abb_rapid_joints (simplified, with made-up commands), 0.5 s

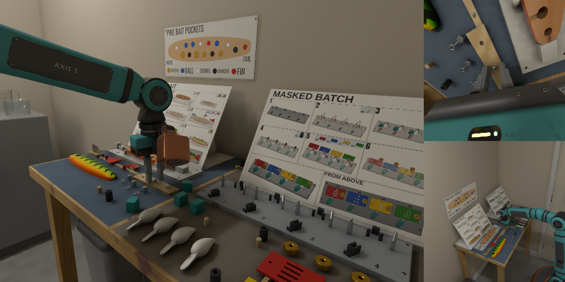R joints 60 6 101 0 73 89, 383 -558 25, 0 0 -100, 52 -85 0, 23. Base. Camera -267 -637 300, 96 -11 -26, -11 -99 3
MoveAbsJ [59.9,5.6,101.2,-0.1,72.8,88.6], v10, fine, tool0;
g_MoveTo 22.7;
Set_base [0.0,0.0,0.0];

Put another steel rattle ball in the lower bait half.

MoveAbsJ [59.9,5.7,101.5,-0.2,72.5,88.7], v10, fine, tool0;
g_MoveTo 0.0;
Set_base [0.0,-0.1,0.0];
